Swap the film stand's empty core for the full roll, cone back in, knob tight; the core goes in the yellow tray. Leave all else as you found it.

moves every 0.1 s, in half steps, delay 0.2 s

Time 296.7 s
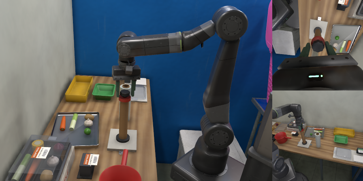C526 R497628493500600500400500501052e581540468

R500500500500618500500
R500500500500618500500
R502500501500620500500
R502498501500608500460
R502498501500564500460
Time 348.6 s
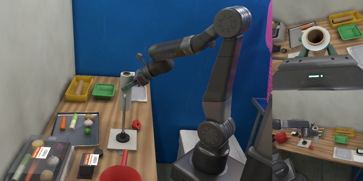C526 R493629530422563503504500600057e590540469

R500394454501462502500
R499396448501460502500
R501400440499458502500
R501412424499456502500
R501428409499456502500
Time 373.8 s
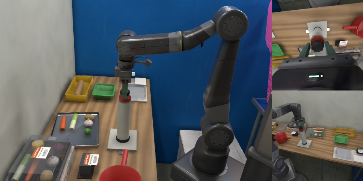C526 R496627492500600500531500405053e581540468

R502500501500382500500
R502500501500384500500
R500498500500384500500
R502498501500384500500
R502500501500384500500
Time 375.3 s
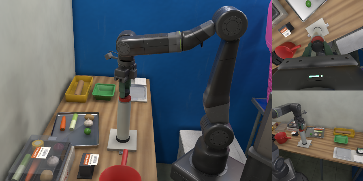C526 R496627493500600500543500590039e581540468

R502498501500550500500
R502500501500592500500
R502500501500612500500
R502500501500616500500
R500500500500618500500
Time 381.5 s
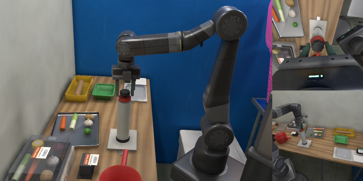C526 R496627492500600500593500537052e581540468

R502500501500392500460
R502500501500432500460
R502500501500476500460
R500498500499496502500
R500500500499500502460
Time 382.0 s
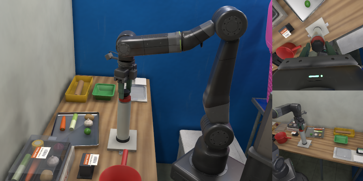C526 R496627493501600500544500590040e581540468

hold
R500500500500508500500
R500500500500548500500
R500500500500592500500
R500500500500614500500
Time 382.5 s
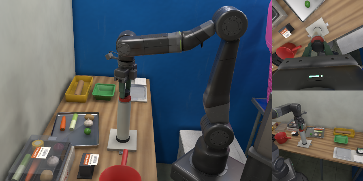C526 R496627493500600500557500582039e581540468

R500500500500616500500
R500500500500616500500
R500500500500616500500
R500500500500616500500
R500500500500618500500
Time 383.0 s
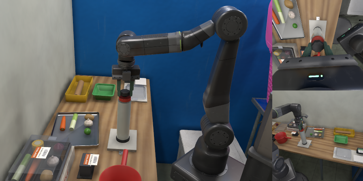C526 R496627493500600500599500489039e581540468

R500500500500618500500
R500500500500616500500
R500500500500616500500
R500500500500616500500
R500500500500616500500
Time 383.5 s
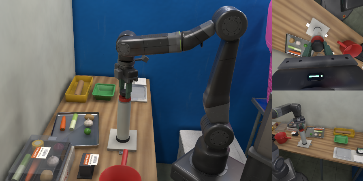C526 R496627493500600500536500407039e581540468

R500500500500618500500
R500500500500618500500
R500500500500616500500
R500500500500616500500
R500500500500616500500
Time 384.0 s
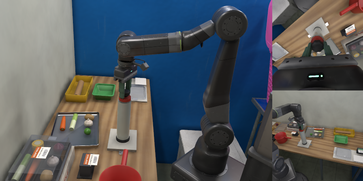C526 R496627493500600500434500425039e581540468

R500500500500616500500
R500500500500618500500
R500500500500618500500
R500500500500616500500
R500500500500616500500
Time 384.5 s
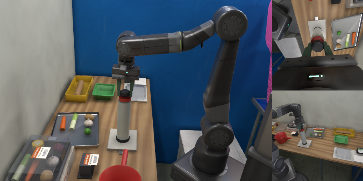C526 R496628493500600500406500534039e581540468

R500500500500616500500
R500500500500616500500
R500500500500610500500
R500500500500568500500
R500500500500524500500
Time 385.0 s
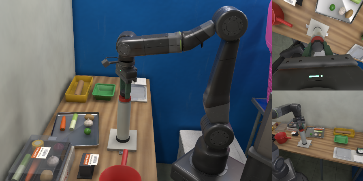C526 R496628493500600500481500598039e581540468

hold
hold
R500500500500500500513
hold
hold
hold
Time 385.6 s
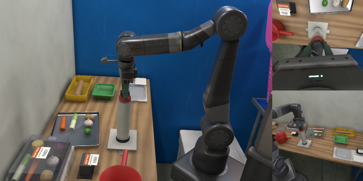C526 R496628493500600500485500599053e581540468

R502498501500492500500
R502498501500452500500
R502498501500408500500
R502500501500388500500
R502500501500384500500
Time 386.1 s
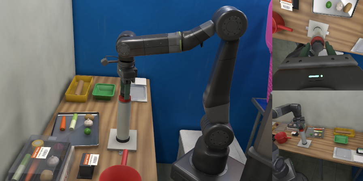C526 R496628493500600500452500588052e581540468

R502500501500382500500
R502498501500382500500
R502498501500384500500
R500500500500384500500
R500500500500384500500
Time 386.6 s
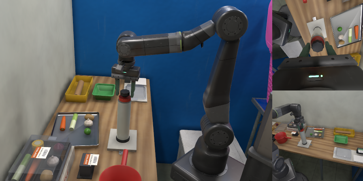C526 R496627493500600500401500487052e581540468

R502500501501384498500
R502500501501384498500
R502500501500382500500
R502498501500382500500
R502498501500384500500
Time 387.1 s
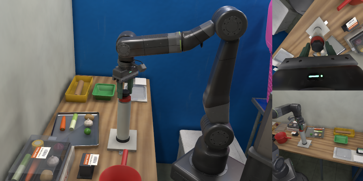C526 R496628492500600500456500410052e581540468

R500500500500384500500
R500500500500384500500
R502500501500384500500
R502498501500384500500
R502498501500382500500
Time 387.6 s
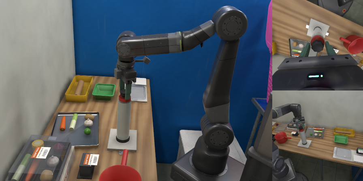C526 R496628492500600500568500427052e581540468

R502500501500382500500
R502500501500384500500
R500500500500384500500
R500498500500384500500
R502498501500384500500
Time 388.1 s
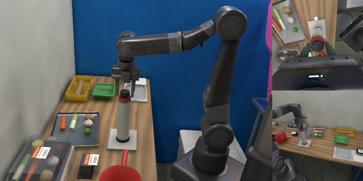C526 R496628492500600500599500516052e581540468

R502500501500384500500
R502500501500390500460
R500500500500430500460
R500498500500476500460
hold
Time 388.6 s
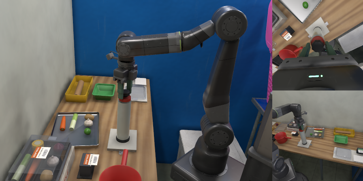C526 R496628492500600500543500590052e581540468

R502500501499500502460
R502500501499500502490
R502500501500508500490
R502500501500548500490
R502500501500592500500
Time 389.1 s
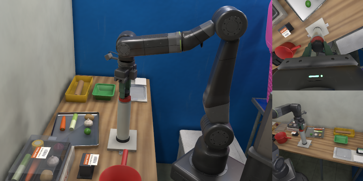C526 R496628493500600500545499589039e581540468

R502500501500614500500
R502500501500616500500
R500500500500616500500
R500500500500618500500
R500500500500618500500
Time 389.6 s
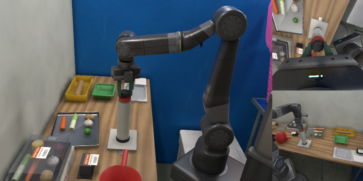C526 R496628493500600500599500512039e581540468

R500500500500616500500
R500500500500616500500
R500500500500616500500
R500500500500616500500
R500500500502618501500
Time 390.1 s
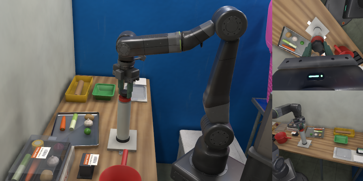C526 R496628493500600500547500412039e581540468

R500500500502618501500
R500500500500616500500
R500500500500616500500
R499500502500616500500
R499500502500618500500
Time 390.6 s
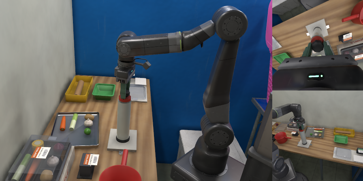C526 R496628492500600500443500418039e581540468

R499500502500618500500
R499500502501616498500
R499500502501616498500
R499500502500616500500
R501500502500618500500
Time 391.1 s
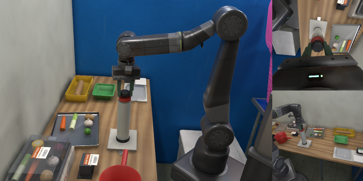C526 R496628492500600500401500513039e581540468

R501500502501618498500
R501500502500616500500
R502500501500616500500
R502500501500608500500
R502500501500568500500
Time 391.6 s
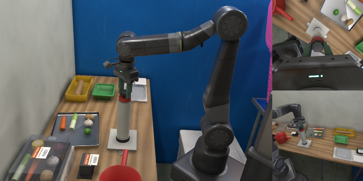C526 R496628493500600500465500594039e581540468

R502500501498526499500
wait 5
R502502501
hold
hold
R502500501500500500500
hold
hold
hold
R502500501500500500513
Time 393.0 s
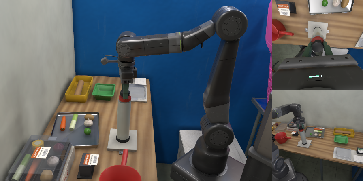C526 R496628493500600500485500599039e581540468

hold
hold
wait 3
R500498500500482500500
R500500500500436500500
R502502501498400499500
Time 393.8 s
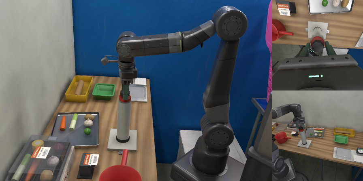C526 R496628493500600500480500598052e581540468

R502500501498386499500
R502498501500384500500
R502500501500382500500
R502500501500382500500
R500500500500384500500
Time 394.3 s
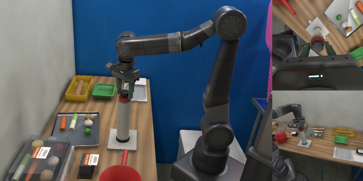C526 R496628493500600500406500534052e581540468

R500498500500384500500
R502498501500384500500
R502500501500384500500
R502500501500384500500
R502500501500382500500
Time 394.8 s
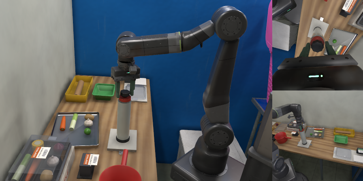C526 R496628493500600500420500441052e581540468

R502500501500382500500
R502498501500384500500
R500498500500384500500
R500500500500384500500
R502500501500384500500
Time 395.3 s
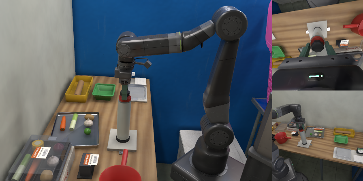C526 R496628493500600500527500404052e581540468

R502500501500382500500
R502498501500382500500
R502500501500384500500
R502500501500384500500
R500500500500384500500
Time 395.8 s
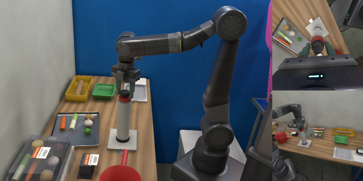C526 R496628493500600500598500480052e581540468

R500498500500384500500
R502498501500384500500
R502498501500382500500
R502500501500400500460
R500500500499446502460
